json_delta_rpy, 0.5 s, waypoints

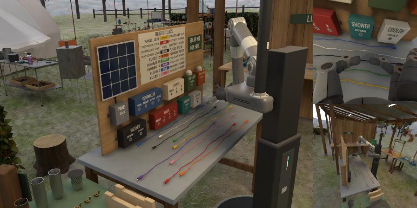R 571 -120 125, 77 27 -58, 37 -93 6, 20, tips 0 -23 158, 30 123 159, 0 21 160, -30 123 159. Base. Camera -923 1364 851, 78 -53 -33, -57 -82 -4

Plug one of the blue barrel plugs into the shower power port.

{"arm": {"position": {"x": 2.5, "y": -4.1, "z": -17.8}, "rotation": {"roll": 3.2, "pitch": 0.6, "yaw": -3.2}, "thumb": {"thumb_x": 0.0, "thumb_y": 0.4, "thumb_z": -0.1}, "index": {"index_x": 0.0, "index_y": 2.0, "index_z": -1.8}, "middle": {"middle_x": 0.0, "middle_y": -0.4, "middle_z": 0.2}, "ring": {"ring_x": 0.0, "ring_y": 2.0, "ring_z": -1.8}}}
